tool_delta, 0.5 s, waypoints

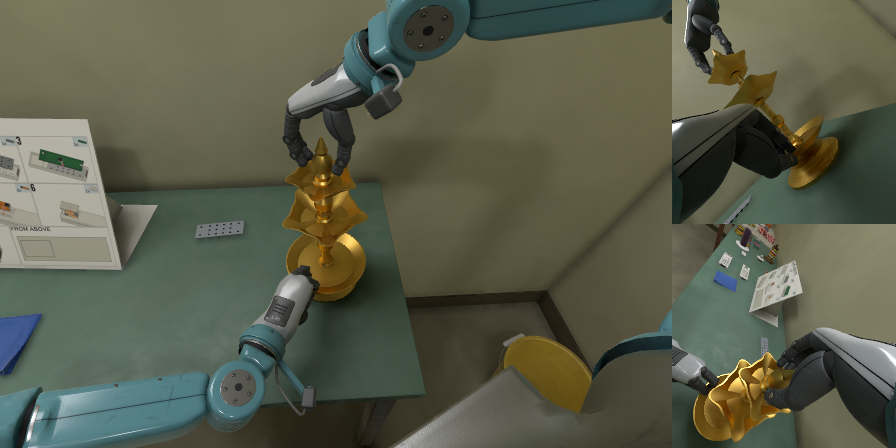R -22 277 360, 0 100 0, -89 0 46, 37, tips 16 20 124, 21 72 125, 4 73 125. L -44 510 292, 22 74 64, -24 67 -70, 0, tips 15 -37 123, 21 -49 125, 4 -51 124. Base. Head -28 49. Camera 572, 0 75 66, 100 0 0

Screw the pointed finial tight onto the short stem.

R499499501500500391501t500500500i500500500m500500499 L500501501499500500500t501476489i498520490m501510494 B500500500
